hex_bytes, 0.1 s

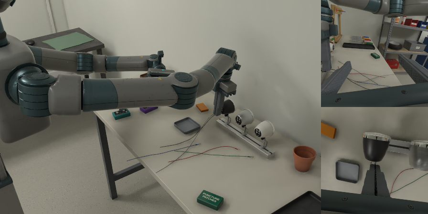R 187 804 1304, -11 99 8, 52 12 -85, 2. L -2 710 1326, 29 15 -94, -90 -30 -33, 128. Camera 912, -4 50 86, 100 7 0

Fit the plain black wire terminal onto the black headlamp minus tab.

8018008008098097FBFFF8017F8800800800800000
